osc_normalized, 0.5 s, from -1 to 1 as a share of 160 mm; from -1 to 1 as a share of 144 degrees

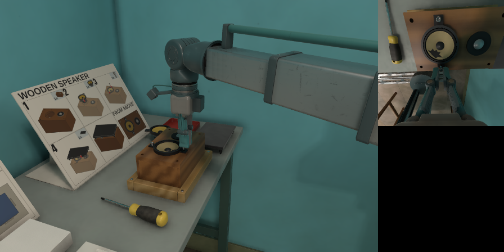R 696 -329 135, 0 0 -100, 0 -100 0, 7. Base. Camera 438 286 466, 34 -85 -40, -93 -37 -1

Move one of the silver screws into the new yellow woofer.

[0.194, -0.317, 0.209, 0.000, 0.000, 0.031, 0.90, 0.000, 0.000, 0.000]
